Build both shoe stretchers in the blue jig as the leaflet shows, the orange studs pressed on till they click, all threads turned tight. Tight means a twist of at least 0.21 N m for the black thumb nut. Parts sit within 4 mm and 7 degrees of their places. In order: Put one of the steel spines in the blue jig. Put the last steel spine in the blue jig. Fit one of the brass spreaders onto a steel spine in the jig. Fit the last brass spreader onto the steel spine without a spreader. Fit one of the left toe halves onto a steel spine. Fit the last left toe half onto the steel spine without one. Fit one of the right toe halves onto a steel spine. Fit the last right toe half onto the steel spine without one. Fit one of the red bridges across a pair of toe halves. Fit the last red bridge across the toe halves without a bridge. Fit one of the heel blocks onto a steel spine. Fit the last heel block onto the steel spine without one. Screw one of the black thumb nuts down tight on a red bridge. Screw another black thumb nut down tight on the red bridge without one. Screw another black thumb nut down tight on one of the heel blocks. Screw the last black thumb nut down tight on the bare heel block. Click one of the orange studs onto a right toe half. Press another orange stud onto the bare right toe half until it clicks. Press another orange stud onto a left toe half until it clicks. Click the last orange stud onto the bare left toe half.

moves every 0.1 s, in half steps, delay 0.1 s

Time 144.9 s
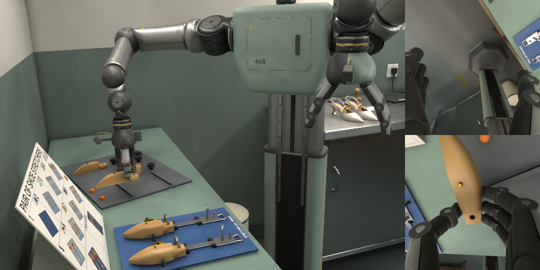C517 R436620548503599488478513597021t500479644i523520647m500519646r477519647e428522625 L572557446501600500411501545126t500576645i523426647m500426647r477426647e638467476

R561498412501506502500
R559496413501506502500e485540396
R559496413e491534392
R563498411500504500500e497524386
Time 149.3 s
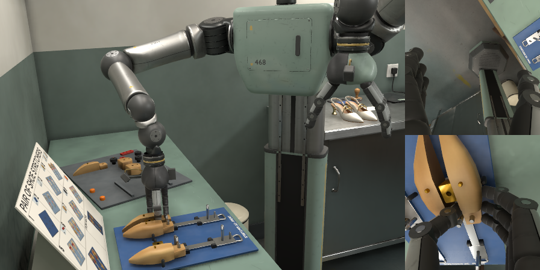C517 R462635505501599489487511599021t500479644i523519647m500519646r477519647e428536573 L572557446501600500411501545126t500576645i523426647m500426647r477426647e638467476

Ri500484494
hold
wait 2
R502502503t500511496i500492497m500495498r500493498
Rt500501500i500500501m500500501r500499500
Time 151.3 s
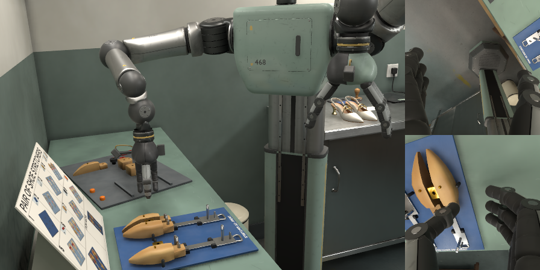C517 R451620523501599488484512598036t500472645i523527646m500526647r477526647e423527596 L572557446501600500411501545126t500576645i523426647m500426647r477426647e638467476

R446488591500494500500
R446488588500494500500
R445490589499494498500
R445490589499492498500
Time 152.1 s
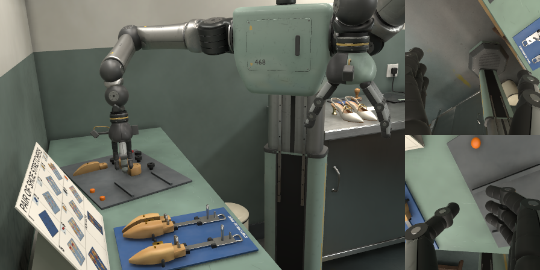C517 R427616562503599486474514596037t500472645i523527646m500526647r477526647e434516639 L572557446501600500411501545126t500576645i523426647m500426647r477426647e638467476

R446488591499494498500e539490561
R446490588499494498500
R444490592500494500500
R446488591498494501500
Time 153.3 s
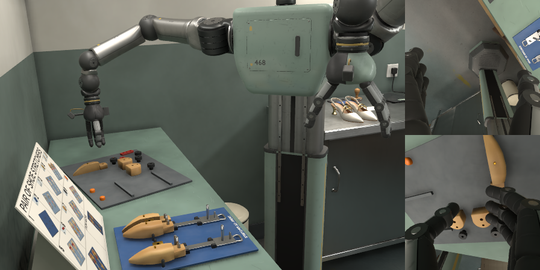C517 R391615618507598484462517591037t500472645i523527646m500526647r477526647e447509657 L572557446501600500411501545126t500576645i523426647m500426647r477426647e638468476

R480558535
R487562521
R496552512500500500500e482522481
R502538506e488520486
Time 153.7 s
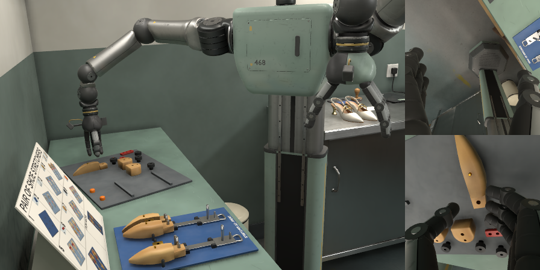C517 R388628623508599485461517590037t500472645i523527646m500526647r477526647e442513652 L572557446501600500411501545126t500576645i523426647m500426647r477426647e638468476

R501518502
hold
hold
hold
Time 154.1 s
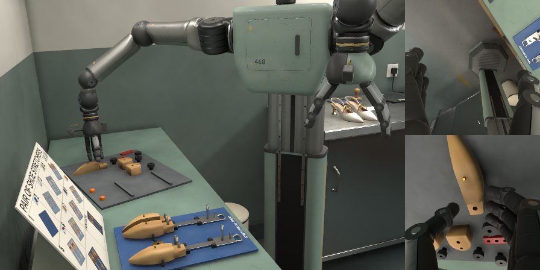C517 R388630623508599485461517590037t500472645i523527646m500526647r477526647e442514651 L572557446501600500411501545126t500576645i523426647m500426647r477426647e638467475

R503512501501498502500
R503524501
R503526501
R503520501
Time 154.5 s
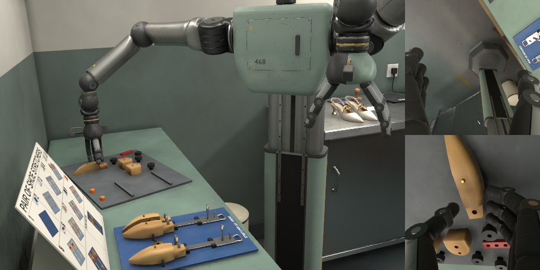C517 R388635623507599485460516590037t500472645i523527646m500526647r477526647e440515649 L572557446501600500411501545126t500576645i523426647m500426647r477426647e638467475

R503510501
hold
hold
Rt500502500i500499500m500498500r500497500
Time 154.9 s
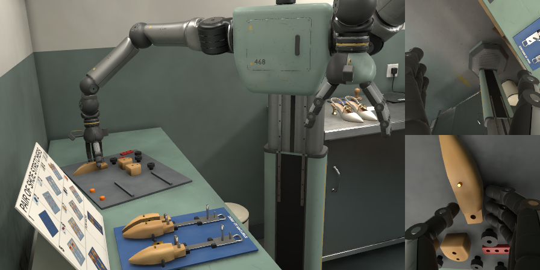C517 R388636623507599485460516590037t500472645i523527646m500526647r477526647e440515649 L572557446501600500411501545126t500576645i523426647m500426647r477426647e638467475

Rt500505500i500495500m500495500r500494500
Rt500509500i500492500m500491500
Rt500505500i500490500m500495500r500494500
Rt500505500i500496500m500495500r500494500
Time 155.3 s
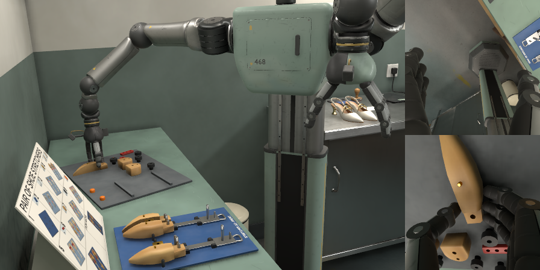C517 R388636623507599485460516590025t500477645i523521647m500520647r477521647e440515649 L572557446501600500411501545126t500576645i523426647m500426647r477426647e638467475

Rt500501500i500501500m500499500r500499500
Rt500510496i500497498m500495498r500496498
Rt500519492i500492497m500492497r500492496
Rt500524489i500488496m500488496r500488495
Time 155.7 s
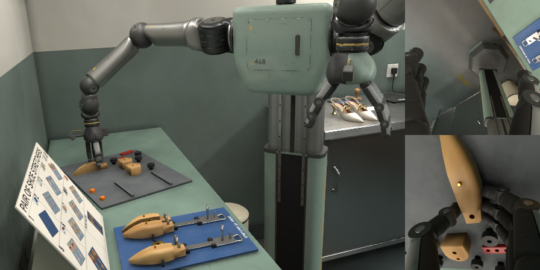C517 R388636623507599485460516590023t500479644i523520646m500519646r477520647e440515649 L572557446501600500411501545126t500576645i523426647m500426647r477426647e638467475

hold
Rt500521491m500488496
Ri500488496
hold
R503496501
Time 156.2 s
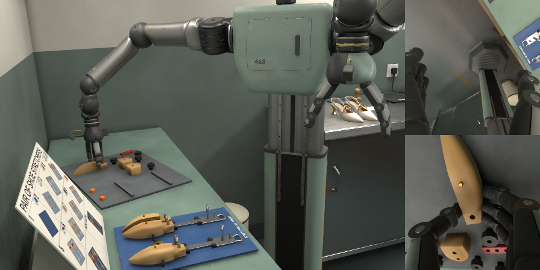C517 R388636623507599485460516590021t500480644i523520646m500519646r477519646e440515649 L572557446501600500411501545126t500576645i523426647m500426647r477426647e638467475

R503484501
R503468498
R509460489
R518458473498502501500
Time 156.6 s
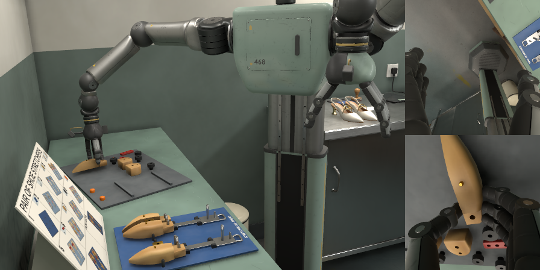C517 R388631622507599485460516590021t500480644i523520646m500519646r477519646e442513651 L572557446501600500411501545126t500576645i523426647m500426647r477426647e638467475

R533464449498504501500
R545470428501504502500e513500515
R552480413503504501500e503508505
R555488407500504500500
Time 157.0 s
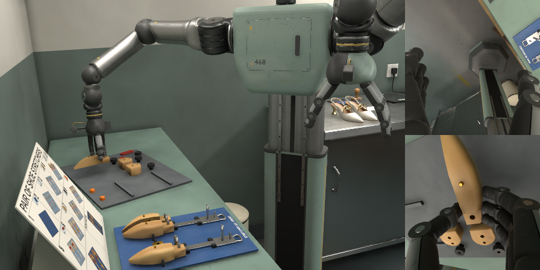C517 R397625608505599486463515591021t500480644i523520646m500519646r477519646e444513654 L572557446501600500411501545126t500576645i523426647m500426647r477426647e638468476

R557492403500506500500
R558494404500506500500
R557494406500504500500
R557494406500504500500
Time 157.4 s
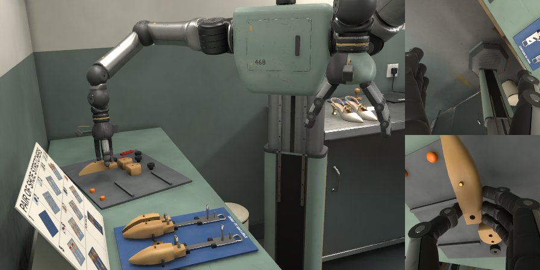C517 R408624587505599486466515593021t500480644i523520646m500519646r477519646e441514650 L572557446501600500411501545126t500576645i523426647m500426647r477426647e638468476

R558494404500506500500
R558494404500506500500
R559496406500504500500
R558494404500504500500
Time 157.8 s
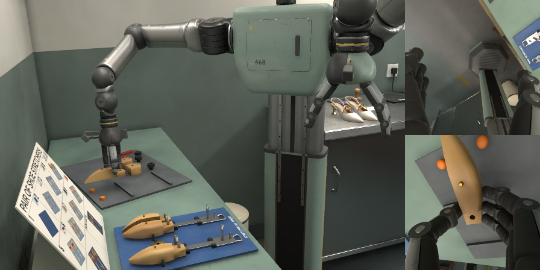C517 R421623566504599486470514594021t500480644i523520646m500519646r477519646e434517639 L572557446501600500411501545126t500576645i523426647m500426647r477426647e638468476

R558494404502506499500
R557494406502506499500
R558494404501504502500
R558494407501504502500e473514397
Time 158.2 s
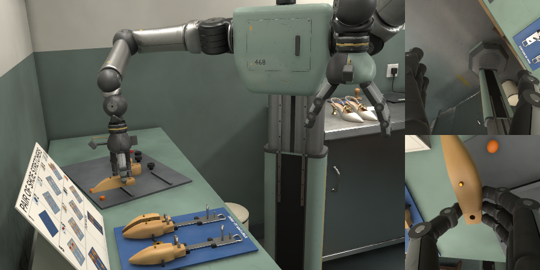C517 R433623545503599488473513596021t500480644i523520646m500519646r477519646e426522621 L572557446501600500411501545126t500576645i523426647m500426647r477426647e638467476

R557494406500506500500
R555494407501506502500
R559496406501506502500
R557494406
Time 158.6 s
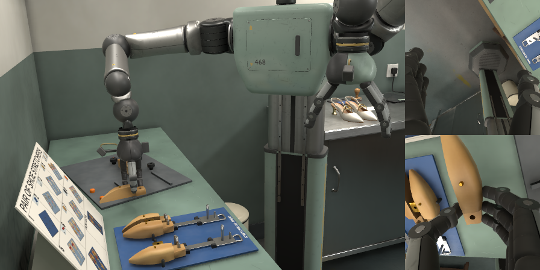C517 R444622524502599488477512597021t500480644i523520646m500519646r477519646e423525598 L572557446501600500411501545126t500576645i523426647m500426647r477426647e638467476

R557494406500504500500
R557492406500506500500e517504384
R558494407501506502500
R557494406501506502500t500520492m500487495
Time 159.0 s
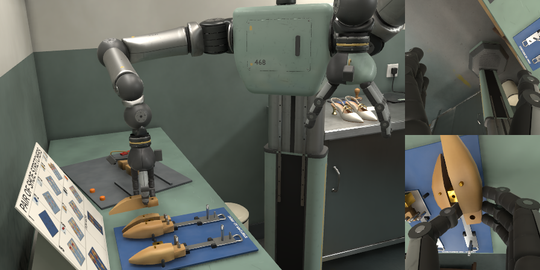C517 R456621503501599489481511598021t500480644i523520646m500519646r477519646e426526574 L572557446501600500411501545126t500576645i523426647m500426647r477426647e638468476

R557496406
R554498409500504500500
R551502419500506500500
R541510433
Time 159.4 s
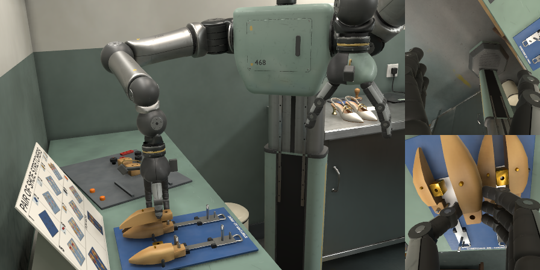C517 R468622483501600490485510598021t500480644i523520646m500519646r477519646e436528552 L572557446501600500411501545126t500576645i523426647m500426647r477426647e638467476

R527516455
R514518478500502500500
R505512494
R500504500498500501500
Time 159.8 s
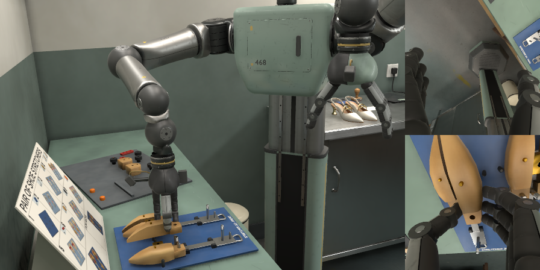C517 R472625476501600491486509599021t500480644i523520646m500519646r477519646e441530545 L572557446501600500411501545126t500576645i523426647m500426647r477426647e639467476

hold
hold
hold
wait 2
R498496504
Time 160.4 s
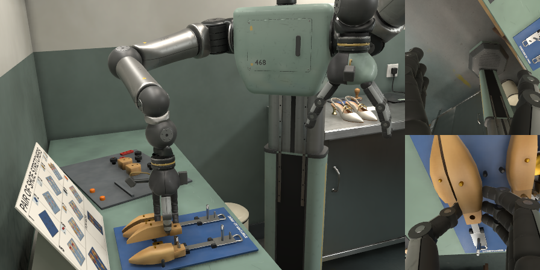C517 R472625475500600490486510599021t500480644i523520646m500519646r477519646e441531545 L572557446501600500411501545126t500576645i523426647m500426647r477426647e638468476

hold
hold
hold
R501500504500502500500
R501500504500504500500
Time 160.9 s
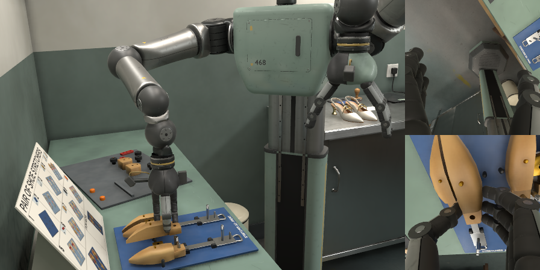C517 R472625476500600490486510599021t500480644i523520646m500519646r477519646e441530546 L572557446501600500411501545126t500576645i523426647m500426647r477426647e638468476

R501502504500504500500
hold
R499502503500502500500
hold
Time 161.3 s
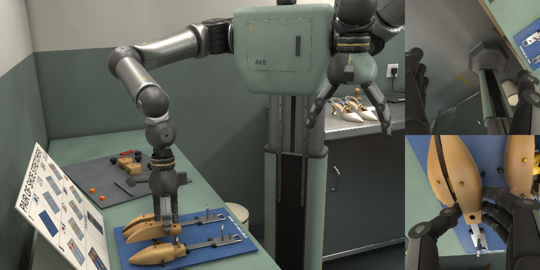C517 R472626476500600490489510599021t500480644i523520646m500519646r477519646e441531546 L572557446501600500411501545126t500576645i523426647m500426647r477426647e638468476

R501502502
R501502502t500519493i500487496
R499502503
R499504503
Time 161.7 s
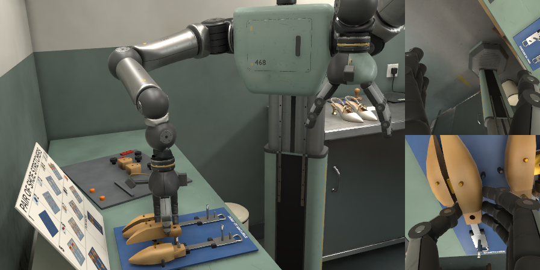C517 R472627476500600490489510599021t500480644i523520646m500519646r477519646e441531545 L572557446501600500411501545126t500576645i523426647m500426647r477426647e638468476

R499504503
R501504502
hold
R502502503
